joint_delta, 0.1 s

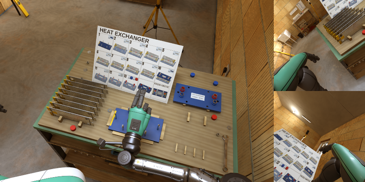R joints 91 47 -106 134 -24 -90 102, 511 -82 224, 88 0 -48, 48 0 88, 96, tips 15 -12 123, 23 106 124, 6 106 125, -10 40 66, -21 39 60. L joints -17 39 59 131 66 -98 -5, 312 468 150, 0 0 -100, -100 0 0, 96, tips 15 12 123, 23 -106 124, 6 -106 125, -10 -40 67, -21 -39 60. Torso joints 283. Base. Camera 85 -162 907, 58 13 -81, 26 -97 4

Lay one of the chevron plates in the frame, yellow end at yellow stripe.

R499495501497500498498500t500500500i500498501m500500500r500500500l500500500 L501502496499498502502500t500500500i501502501m500500500r500500500l500500500 B500500500
